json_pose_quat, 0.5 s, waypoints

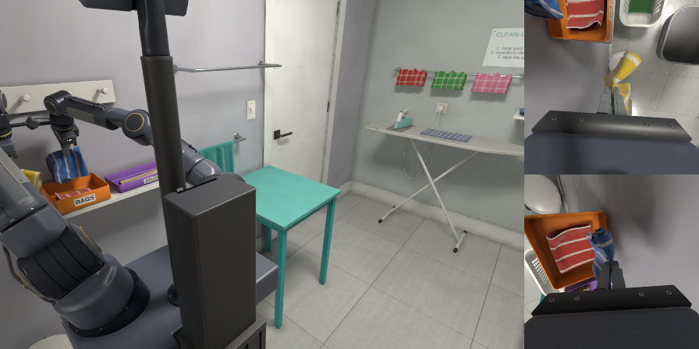R 739 16 421, 48 0 -88, 88 0 48, 3. L 560 202 441, 20 0 -98, -98 1 -20, 3. Base. Camera -529 267 796, 63 -66 -40, -72 -69 1
{"right": {"position": [0.739, 0.016, 0.421], "rotation": [0.176, 0.685, 0.684, 0.177], "gripper": 0.003}, "left": {"position": [0.560, 0.202, 0.441], "rotation": [0.072, -0.701, 0.705, -0.073], "gripper": 0.003}, "base": [0.000, 0.000, 0.000]}

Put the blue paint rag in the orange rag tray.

{"right": {"position": [0.751, 0.016, 0.373], "rotation": [0.198, 0.678, 0.679, 0.201], "gripper": 0.004}, "left": {"position": [0.559, 0.202, 0.442], "rotation": [0.073, -0.701, 0.706, -0.072], "gripper": 0.004}}
